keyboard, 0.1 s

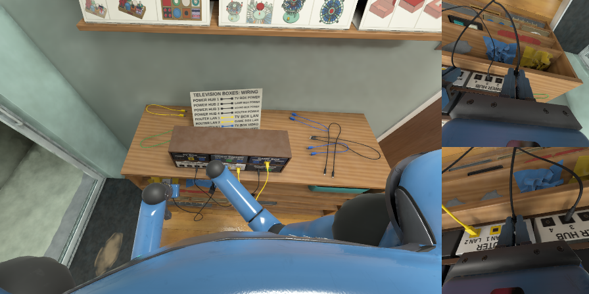R -15 832 370, 2 92 38, -100 0 5, 9. L -211 771 259, 0 92 39, -100 -1 0, 10. Base. Camera 873, 0 85 53, 100 0 0

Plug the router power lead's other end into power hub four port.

R> w2 x9 L> x10
